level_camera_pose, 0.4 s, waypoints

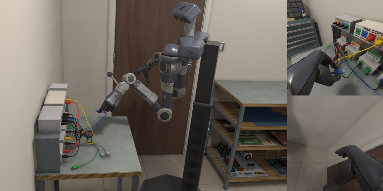R 33 700 2129, 0 100 0, -95 0 30, 96, tips 15 -12 123, 21 106 124, 4 106 125, -13 107 122, -28 104 102. L -188 672 1475, -56 83 5, 12 3 99, 5, tips 14 -32 125, 16 -59 126, 7 -45 63, -10 -43 56, -22 -42 51. Base. Camera 834, 3 36 93, 100 -8 0
R508675782500600500405500530096t500500500i500500500m500500500r500500500l500500500 L453668619444583505512503599005t500500500i500500500m500500500r500500500l500500500 B500500500

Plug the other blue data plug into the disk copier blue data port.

L448655613446583488487506599000t502484495i503515495m500501501
